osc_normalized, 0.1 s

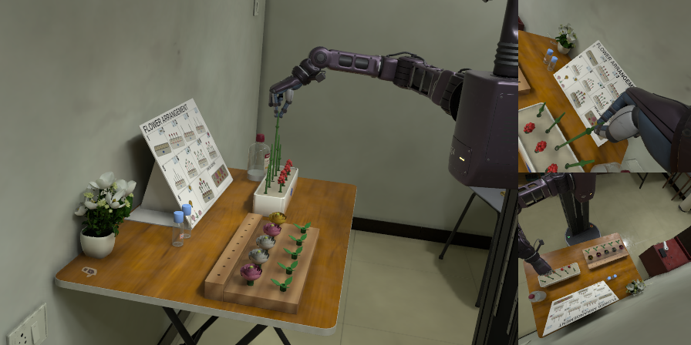R 494 -469 270, 9 2 -100, 98 16 9, 0, tips 12 30 104, 14 43 106, 6 37 57, -8 34 52, -18 33 46. Base. Camera 559 1144 616, -1 -95 -31, -100 -1 7

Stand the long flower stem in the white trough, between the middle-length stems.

[-0.001, 0.003, -0.013, 0.000, 0.000, 0.000, 1.00, 0.000, 0.000, 0.000, 0.000, 0.000, 0.000, 0.000, 0.000, 0.000, 0.000, 0.000, 0.000, 0.000, 0.000, 0.000, 0.000, 0.000, 0.000]
